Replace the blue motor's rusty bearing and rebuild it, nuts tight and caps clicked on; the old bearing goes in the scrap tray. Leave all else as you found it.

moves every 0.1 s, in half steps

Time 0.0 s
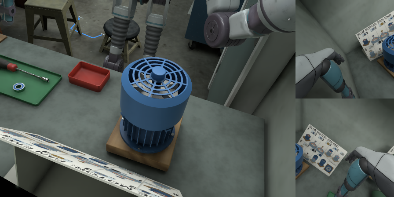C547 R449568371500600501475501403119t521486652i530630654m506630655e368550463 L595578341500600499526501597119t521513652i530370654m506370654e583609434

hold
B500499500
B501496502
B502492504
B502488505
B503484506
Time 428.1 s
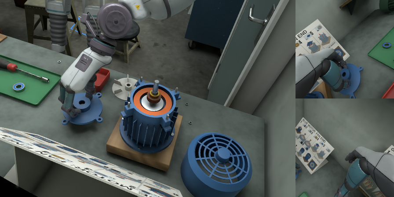C547 R408568360500600501496501400119t521486652i530630654m506630655e309550432 L471642369500600501557499582038t522472653i534415655m508412654e574531441

L500556500498498501500e490540497
L503540500e494528499
L503524500e497518500
L503512500e498510501
Lt503463488e498504501
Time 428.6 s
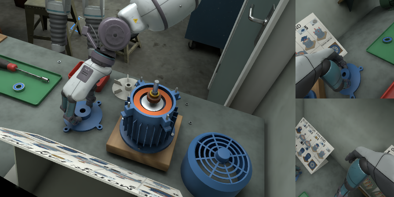C547 R408568360500600501496501400119t521486652i530630654m506630655e309550432 L471649369499600500557500583038t522472653i534415655m508413654e572538441

hold
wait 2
L500502500
L500504500t502472493i498515496m500513496
Lt500490498i499505499m500505499
Lt500501500i500499500m500499500
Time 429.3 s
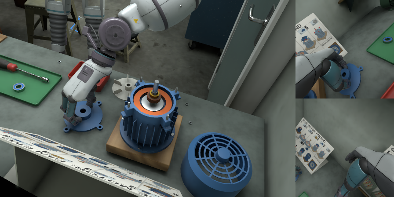C547 R408568360500600501496501400119t521486652i530630654m506630655e309550432 L471649369499600500556501583040t522474653i534414655m508412654e572538441

hold
Li500499500m500499500
Lt501500500i500499500m500499500
Lt500502500i500497500m500497500
Lt500506500i500492500m500493500
Lt499508499i500487499m501488500
Lt499505499i500487499m501488500
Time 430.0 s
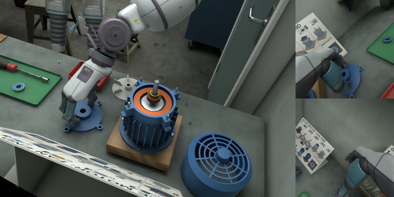C547 R408568360500600501496501400119t521486652i530630654m506630655e309550432 L471650369499600500556500583054t522480653i534406655m508405654e572538441

Lt500502500i500494500m501490500
Li500501500m501494500
hold
Lt500499500i500503500m500504500
Lm500507500
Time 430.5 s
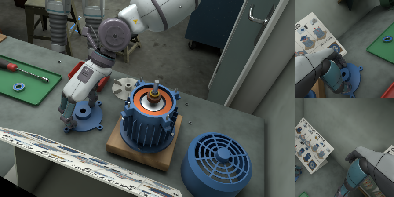C547 R408568360500600501496501400119t521486652i530630654m506630655e309550432 L471650369500600500556500583063t522482653i534402654m509395654e572538441

Lm500507500
hold
Lm500503500
hold
L500498500
L500482500m499501501
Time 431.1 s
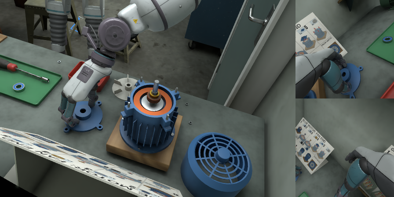C547 R408568360500600501496501400119t521486652i530630654m506630655e309550432 L471649369500600500557500583058t522481653i534403654m509403654e572538441

L500462500
L500452500m500499500
L501456502e507470503
L500474500
hold
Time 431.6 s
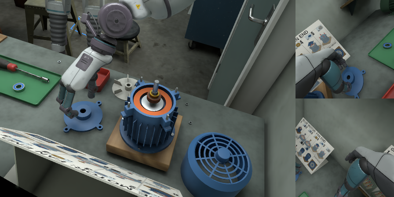C547 R408568360500600501496501400119t521486652i530630654m506630655e309550432 L471639369500600500556500583058t522481653i534403654m509403654e574532442

hold
hold
hold
Lt500503501i499495502m499506498
Lt499513502i495485502m498521486
Lt500524500i494475500m498537465
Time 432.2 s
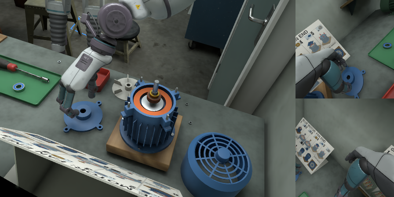C547 R408568360500600501496501400119t521486652i530630654m506630655e309550432 L471640369500600500556500583062t521486654i532396656m508411650e574532442

Lt500527498i493475497m500535447
Lt500520497i492483496m501520455
Lm501506480
Lt500503499m501501492
hold
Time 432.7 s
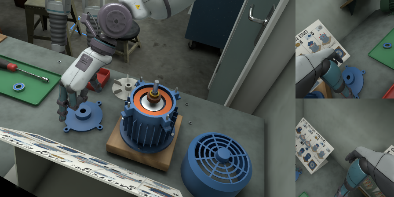C547 R408568360500600501496501400119t521486652i530630654m506630655e309550432 L471640369500600500556500583085t521513652i522370653m508446597e574532442

hold
hold
hold
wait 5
L503478500500502500500t500492501i500510502
L509454499500504500500t500489501i500513502
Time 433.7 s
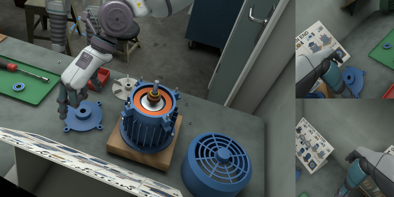C547 R408568360500600501496501400119t521486652i530630654m506630655e309550432 L472636368500600500557500582078t521509653i522376654m509446593e575531442

L521428492500508500500t500487501i500515501
L537418490501514502500t500489500i500512500e521426522
L550412484502518503500t500489500i500511500e524424530
L562414480504518502500t500489500i500510497e530454542
L570420477505520504500t500490497i500510491e530476545
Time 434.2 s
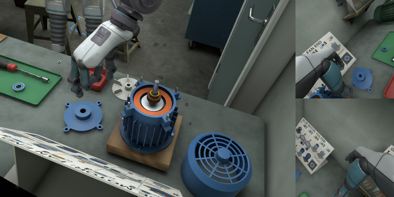C547 R408568360500600501496501400119t521486652i530630654m506630655e309550432 L484614365498600501568500573049t521491653i522397653m509446593e581516450

L577426477505522504500t501489490i501510486
L578432475504522502500t502489483i502509484
L583438475504522502500t502491484i502509490
L586444472504522502500t502493489i502509495
L588450471504518502500t500493496i501510499
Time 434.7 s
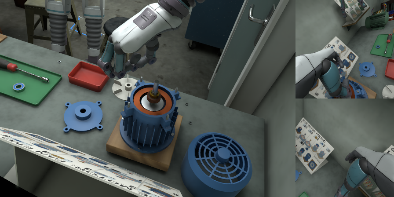C547 R408568360500600501496501400119t521486652i530630654m506630655e309550432 L506597358497600503582501558026t524475634i525412635m509446593e588515461

L582466473504514502500t500491499i501506500e505500506
L571484479504512502500t500492500i501505500
L550506484503508500500t500494500
L531518488502504499500t500499500
L514518495t500499500
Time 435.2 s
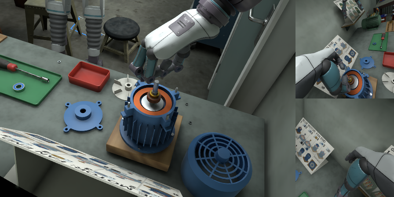C547 R408568360500600501496501400119t521486652i530630654m506630655e309550432 L520597354496600506586500551014t524467634i526419635m509446593e589517461

Lt500498500
Lt500498499i500504499m500500499
Lt500500499i499500500
Lt500499500
Li500498500
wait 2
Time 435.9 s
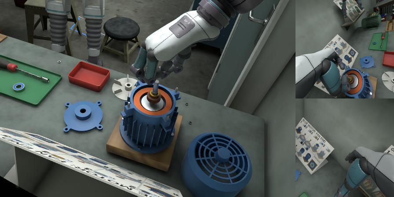C547 R408568360500600501496501400119t521486652i530630654m506630655e309550432 L520597354496600506586500551011t524464634i526419635m509446593e589517461

hold
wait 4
L500518500
L502538499
L502550499
L500550500e495510494
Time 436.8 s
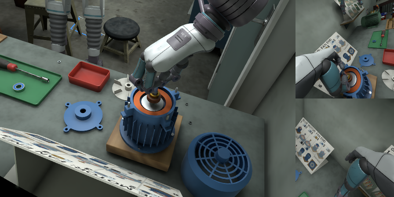C547 R408568360500600501496501400119t521486652i530630654m506630655e309550432 L520605353496600506586500551011t524464634i526419635m509446593e588520460

L500544500
L500532500
L501520502
hold
hold
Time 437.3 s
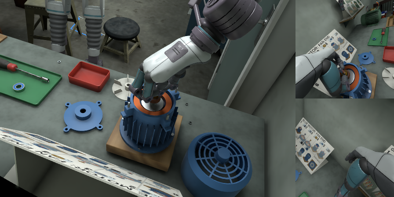C547 R408568360500600501496501400119t521486652i530630654m506630655e309550432 L520611353496600506586500551011t524464634i526419635m509446593e587522459

hold
Lt500499500i500501501
Lt500495500i500504501
Li500505500
Li501506500
Lt500503500i500503500
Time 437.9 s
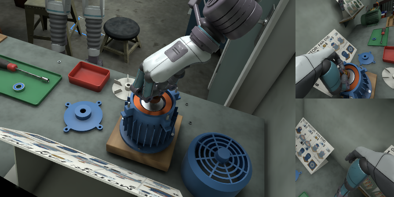C547 R408568360500600501496501400119t521486652i530630654m506630655e309550432 L520611353496600506586500551006t524461634i526423636m509446592e587522459

Lt500500499i500502499
Lt501497498i501503498m500500496
Li501503498
L500500500t501495498i501505498m500500496
Lm500500496
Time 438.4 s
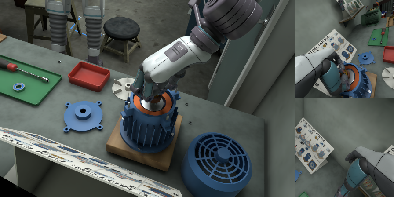C547 R408568360500600501496501400119t521486652i530630654m506630655e309550432 L520611353496600506586500551006t524462633i527424635m509446588e587522459

Lm500500496
Lm500500496
Lt500496498m500500496
hold
Lm500500496
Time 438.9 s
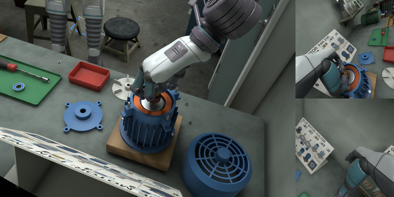C547 R408568360500600501496501400119t521486652i530630654m506630655e309550432 L520611353496600506586500551007t524462633i527424636m509446582e587522459

hold
hold
L500492500m500498498
L500484500
L500478500
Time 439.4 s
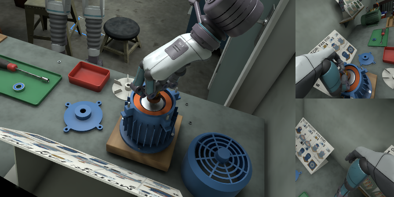C547 R408568360500600501496501400119t521486652i530630654m506630655e309550432 L520609353496600506586500551008t524462633i527424636m509444578e587521459

L500474500
L500458500
L500442500e505476506
L494436502
L482442506500498500500
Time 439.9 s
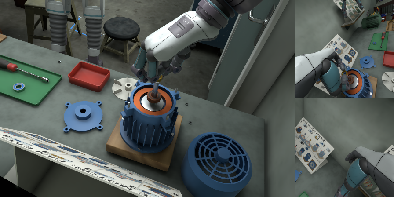C547 R408568360500600501496501400119t521486652i530630654m506630655e309551432 L519595354496600506586500552008t524462633i527424636m509444578e589517461

L458460510500496500500
L434482518502494499500
L415510522502490499500e491486487
L406528523500488500500e488488479
L406540523498488501500e484492474
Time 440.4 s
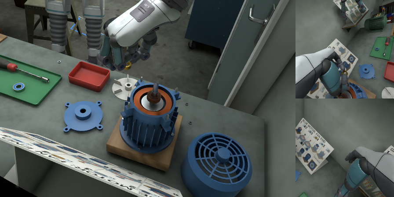C547 R408568360500600501496501400119t521486652i530630654m506630655e309550432 L499596359496600506581499559008t524462633i527424636m509444578e587513459

L408554527500488500500e479498468
L413550523498486501500e478494466
L414558525498484501500e474496460
L416566524500484500500e465502451
L418560520498486501500e462506451
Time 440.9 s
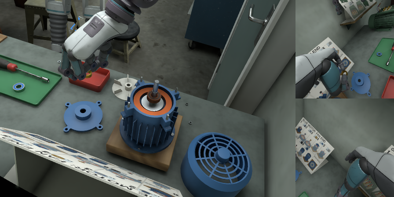C547 R408567360500600500496500400119t521486652i530630654m506630655e309551432 L476611365496600506572499569008t524462633i527424635m509444578e580512448

L420568523498486501500
L424578525500484500500
L425572519498484501500
L430576519498486501500
L435584520497488500500
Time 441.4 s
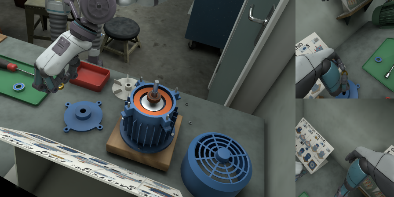C547 R408568360500600501496501400119t521486652i530630654m506630655e309550432 L455631371495600505562499578008t524462633i527424635m509444578e569525435

L440588516497488500500e461586474
L451590513498490501500e462582478
L464588509498492501500e468578486
L483578507e478566496
L496558501497496500500e487546502
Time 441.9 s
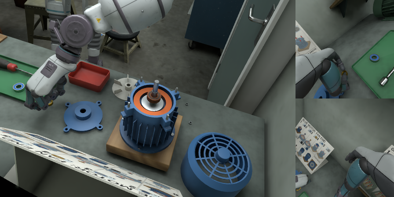C547 R408568360500600501496501400119t521486652i530630654m506630655e309551432 L445652374494600505557500582008t524462633i527424635m509444578e560544430

L500540500
L502530503
L503514500
L502504499
hold
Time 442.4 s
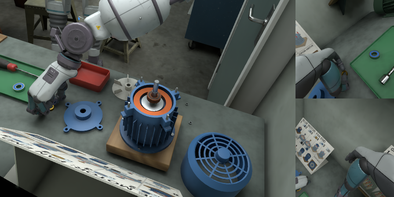C547 R408568360500600501496501400119t521486652i530630654m506630655e309550432 L445657374494600504556500583008t524462633i527424635m509444578e558549431

hold
Lt500498499i500502499
Lt500500501i500501500
Lt500501500i500499500
hold
Lt500502500i500498500
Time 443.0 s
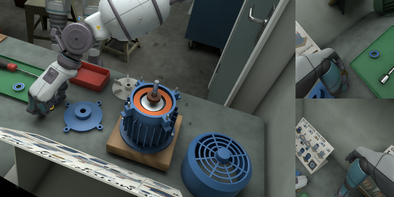C547 R408568360500600501496501400119t521486652i530630654m506630655e309550432 L445657374494600504556500583009t524463633i527423635m509444578e558549431

Lt500502500i500498500
Lt500503500i499497500
Lt500501500i499497500m500501504
Lm500501507
Lt500499500m500500507
Lm500500507
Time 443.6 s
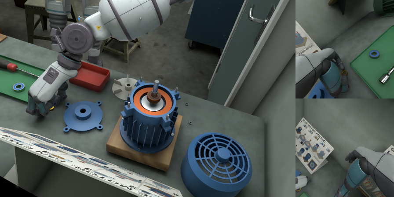C547 R408568360500600501496501400119t521486652i530630654m506630655e309550432 L445657374494600504556500583012t524465633i526420635m509445584e558549431

Lm500500507
Lm500501506
Lm500501504
hold
hold
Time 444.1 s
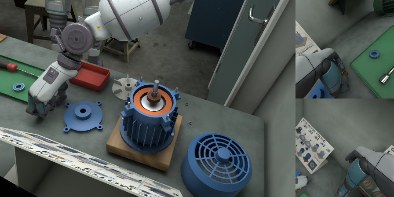C547 R408568360500600501496501400119t521486652i530630654m506630655e309550432 L445657374494600504556500583011t524464633i526419635m509446592e558549431

L500478500t500503500i499496500
L503452498500502500500t500505500i499494500
L517428493500506500500
L534418493502508499500e530422508
L552414487502510499500e536410516
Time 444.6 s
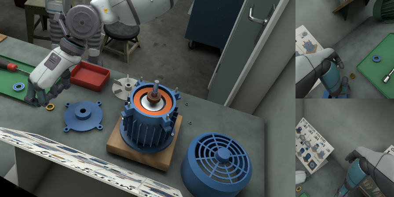C547 R408568360500600501496501400119t521486652i530630654m506630655e309550432 L450641373495600503560500580019t524469633i525414636m509446593e563539432

L566416482501512502500e540406525
L575422478501514502500e539408531
L581430476502516499500e536416533
L584432476502516499500e539442544
L587436477503516500500e541462550
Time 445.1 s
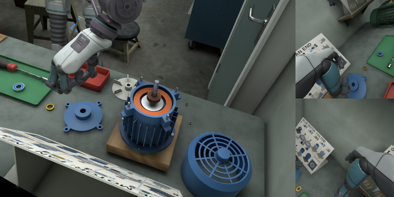C547 R408568360500600501496501400119t521486652i530630654m506630655e309550432 L471621367495600504570501571019t524469633i525414636m509446593e575518441

L588440476503518500500e541476550
L590442475503518500500e537490548
L592446473503516500500e534502547
L593442472500516500500e529504543
L596452475502516499500e524506537
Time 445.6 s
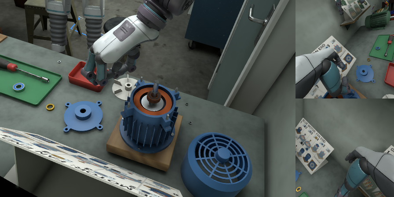C547 R408568360500600501496501400119t521486652i530630654m506630655e309550432 L496606360496600505580501559019t524469633i525414636m509446593e585515455

L596454475502514499500e518506529
L592456473502512499500e514502522
L587462474502510499500e510502517
L571478479503508500500e506504508
L551490485e502502503
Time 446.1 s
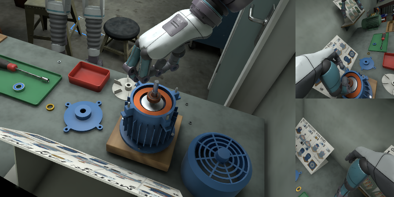C547 R408568360500600501496501400119t521486652i530630654m506630655e309550432 L518597354496600506586501551019t524469633i525414636m509446593e588516461

L526498491
L509496496499500498500
hold
hold
hold
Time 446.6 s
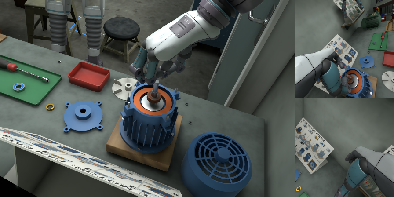C547 R408568360500600501496501400119t521486652i530630654m506630655e309550432 L520597354496600506586500551019t524469633i525414636m509446593e589517461

hold
hold
L497520500
L497542500
L500558500
L502558499e495516489
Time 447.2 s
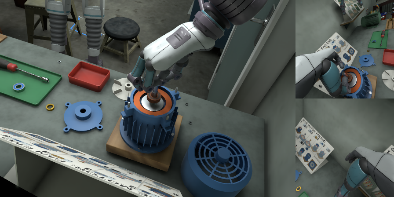C547 R408568360500600501496501400119t521486652i530630654m506630655e309550432 L520604353497600506586500551019t524469633i525414636m509446593e588520460

L500552500e493512487
L500538500
L500518500
hold
hold
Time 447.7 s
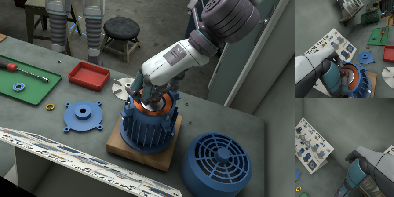C547 R408568360500600501496501400119t521486652i530630654m506630655e309550432 L520613353496600506586500551019t524469633i525414636m509446593e587522458

hold
L500502500t500498500i500502500
Lt500495500i501505500
Li501505500
Lt500501500i501505500
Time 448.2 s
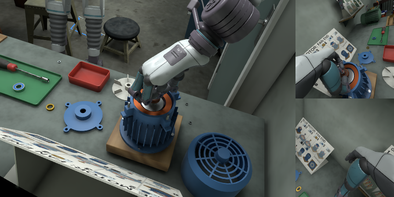C547 R408568360500600501496501400119t521486652i530630654m506630655e309550432 L520613353496600506586500551015t524467634i526418636m509446593e587522458

Li500501500
Lt500499499i500502499m500500499
Li500502499m500500497
L500500500t501496499i501504499m500501496
Lt501495498i501505498m500500496
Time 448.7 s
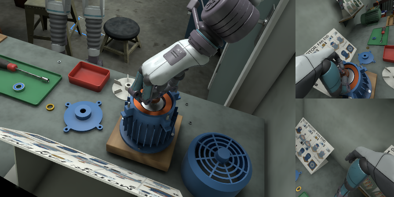C547 R408568360500600501496501400119t521486652i530630654m506630655e309550432 L520613353496600506586500551014t524467634i526419636m509446589e587522458

Li501506498m500500496
Lt500494498i501507498m500500496
Lm500500496
Lm500500496
hold
